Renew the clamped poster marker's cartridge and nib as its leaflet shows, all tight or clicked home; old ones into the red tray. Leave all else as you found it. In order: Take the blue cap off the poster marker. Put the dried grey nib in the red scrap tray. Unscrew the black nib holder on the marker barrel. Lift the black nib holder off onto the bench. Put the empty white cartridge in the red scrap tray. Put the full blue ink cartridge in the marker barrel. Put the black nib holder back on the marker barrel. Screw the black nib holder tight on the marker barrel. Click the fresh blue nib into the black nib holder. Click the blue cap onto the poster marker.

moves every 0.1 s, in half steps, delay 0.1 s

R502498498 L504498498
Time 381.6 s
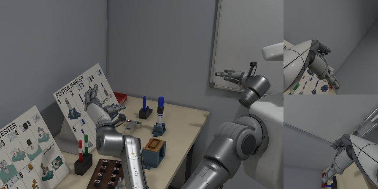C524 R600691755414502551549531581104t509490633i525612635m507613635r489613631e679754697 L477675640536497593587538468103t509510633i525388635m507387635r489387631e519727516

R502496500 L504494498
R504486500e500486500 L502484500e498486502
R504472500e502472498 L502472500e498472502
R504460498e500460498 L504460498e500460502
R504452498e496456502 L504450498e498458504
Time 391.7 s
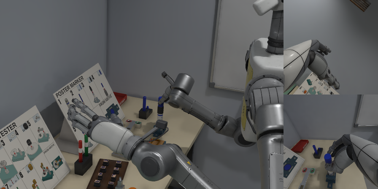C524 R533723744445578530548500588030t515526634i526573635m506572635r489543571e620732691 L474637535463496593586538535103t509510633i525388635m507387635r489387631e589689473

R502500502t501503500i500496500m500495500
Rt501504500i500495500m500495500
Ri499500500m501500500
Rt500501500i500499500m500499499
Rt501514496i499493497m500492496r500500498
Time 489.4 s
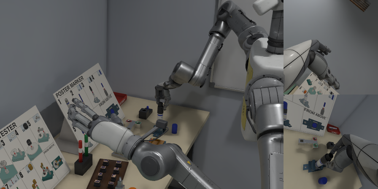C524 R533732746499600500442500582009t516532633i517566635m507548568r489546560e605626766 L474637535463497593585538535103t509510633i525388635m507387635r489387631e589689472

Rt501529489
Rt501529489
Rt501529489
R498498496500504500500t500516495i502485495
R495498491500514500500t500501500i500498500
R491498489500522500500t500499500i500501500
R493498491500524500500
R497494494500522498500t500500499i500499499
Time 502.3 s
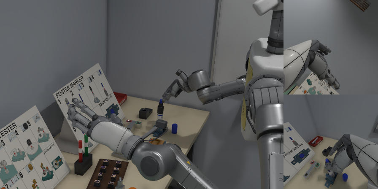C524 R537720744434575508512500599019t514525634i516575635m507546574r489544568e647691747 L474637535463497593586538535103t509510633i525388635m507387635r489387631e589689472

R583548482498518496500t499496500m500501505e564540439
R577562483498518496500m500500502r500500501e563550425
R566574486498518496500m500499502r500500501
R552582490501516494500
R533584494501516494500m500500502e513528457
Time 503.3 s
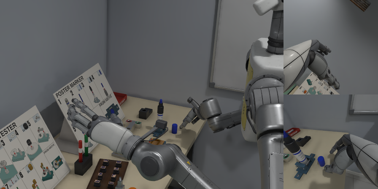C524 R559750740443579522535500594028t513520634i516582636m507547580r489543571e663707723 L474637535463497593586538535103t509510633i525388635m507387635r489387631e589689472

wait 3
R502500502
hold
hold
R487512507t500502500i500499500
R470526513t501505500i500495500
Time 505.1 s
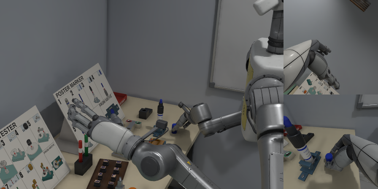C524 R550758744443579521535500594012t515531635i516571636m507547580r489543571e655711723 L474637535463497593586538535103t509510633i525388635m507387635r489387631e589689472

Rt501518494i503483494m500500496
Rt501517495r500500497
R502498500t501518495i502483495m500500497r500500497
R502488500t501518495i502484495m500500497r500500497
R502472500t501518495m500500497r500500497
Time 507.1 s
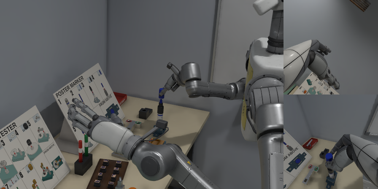C524 R532713745441579515525500597010t516532634i516569635m507548568r489547560e633705739 L474637535463496593585538535103t509510633i525388635m507387635r489387631e589689472

R500504500t503533487i506468486m500500501r500499501
R502508500t504538483i507464482
R502510498t503538483i506463482m500501500r499500500
R502512498t504538483
R502512500t504538483
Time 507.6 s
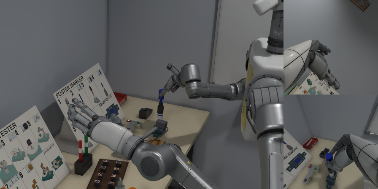C524 R532715745441579515525500597009t516533634i517568635m507548569r489546561e633705738 L474637535463497593586538535103t509510633i525388635m507387635r489387631e589689472

R504510502t503538483
R504510500t503538483
R502510500t503538483
R502510500t503538483
R502510500t503538483
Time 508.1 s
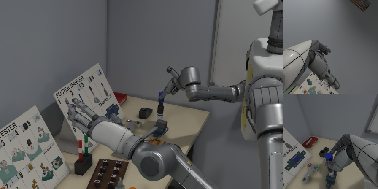C524 R532718745441579515525500597009t516533634i517568635m507549568r488547561e634706737 L474637535463497593586538535103t509510633i525388635m507387635r489387631e589689472

R502512500t503538483e504500500
R502512500t503538483e502498502
R502510500t503538483
R502510500t503538483
R502510500t503538483
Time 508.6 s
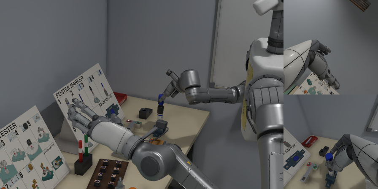C524 R532721745441579515525500597009t516533634i517568635m507549568r488547561e635706737 L474637535463497593586538535103t509510633i525388635m507387635r489387631e589689472

R502510500t503538483
R502510500t503538483
R502510500t503538483
R504510500t503538483
R502514502t504538483
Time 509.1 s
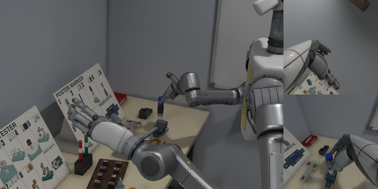C524 R532724745441579515525500597009t516533634i518568635m507549568r488547561e636707736 L474637535463496593586538535103t509510633i525388635m507387635r489387631e589689472

R502518502t504538483
R502518502t504537483
R502522502t504537483
R502500502500500500500t505537483
Rt505537483
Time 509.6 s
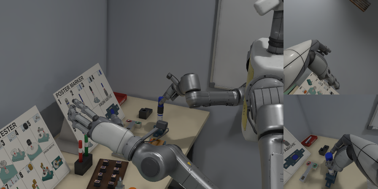C524 R532725744440579516525500597009t516534634i518568635m507549568r488547561e637708735 L474637535463496593585538535103t509510633i525388635m507387635r489387631e589689472

Rt505537483i506463481
R502500502t505538483
Rt504537483
Rt505538483
Rt502522492i503478492
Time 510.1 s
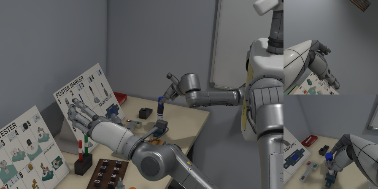C524 R532724745440579516525500597009t516533634i517568635m507549568r488547561e637708735 L474637535463496593586538535103t509510633i525388635m507387635r489387631e589689472

Rt500502500i500498500
Rt500499500i500501500
hold
R502500500i500501500
R502496500t500500499
R502488500t499497500i500504500
R502480502t499492500i500509500m500498504r500498505
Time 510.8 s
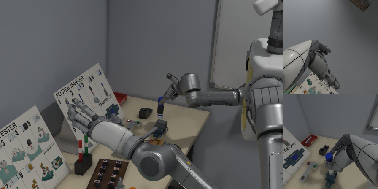C524 R532724745440579516525500597013t515530634i517571636m507549568r488547561e637708735 L474637535463497593586538535103t509510633i525388635m507387635r489387631e589689472

R502474502t498489500i500511500m500499504r500499506
R502468500t498489500i500511500m500498508r501499506e485492510
R504458500502502504500t499492500i500508500m500499508r501499505e489492511
R508446501504506515500i499504500m500500506r501498504e500496504
R511436505507508525500i500501500m500501503r500499503e512498499
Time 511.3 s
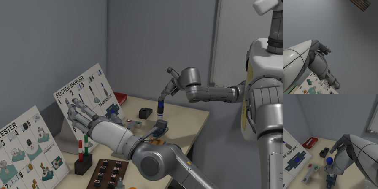C524 R532717745440578516526500597032t513517634i517585636m507546577r489545568e635706737 L474637535463497593586538535103t509510633i525388635m507387635r489387631e589689472

R519434512510510531500e523502493
R526438521512510534500e535518474
R534448532512510534500m500500501r500500501e552518466
R540460539511510529500
R540472539509508525500
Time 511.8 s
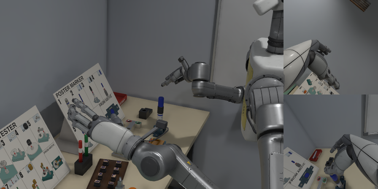C524 R537700750423558528534500594035t513515634i517586636m507547580r489544571e642708733 L474637535463496593586538535103t509510633i525388635m507387635r489387631e589689472

R529484530508506519500
R514494514505502511500
R505498505
hold
R502500500
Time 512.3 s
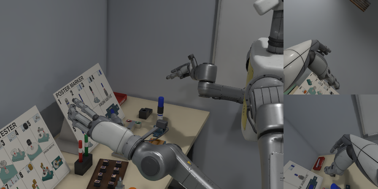C524 R542695756417545533537500593035t513515634i517586636m507547580r489544572e652707730 L474637535463497593586538535103t509510633i525388635m507387635r489387631e589689472

hold
hold
R504500500
hold
hold
R502500500
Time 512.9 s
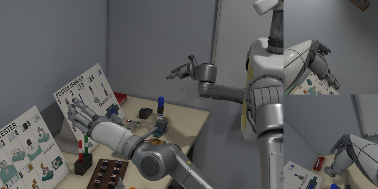C524 R542695756417545533537500593035t513515634i517586636m507547580r489544572e652707730 L474637535463497593586538535103t509510633i525388635m507387635r489387631e589689472

hold
hold
hold
hold
hold
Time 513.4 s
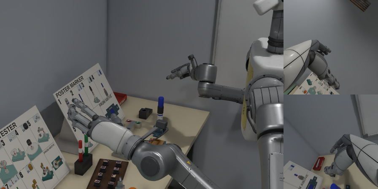C524 R542695756417545534537500593035t513515634i517586636m507547580r489544572e652707730 L474637535463497593586538535103t509510633i525388635m507387635r489387631e589689472

hold
hold
hold
hold
hold
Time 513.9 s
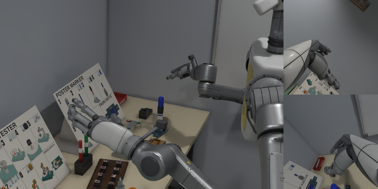C524 R542695756417545533537500593035t513515634i517586636m507547580r489544572e652707730 L474637535463497593586538535103t509510633i525388635m507387635r489387631e589689472

done
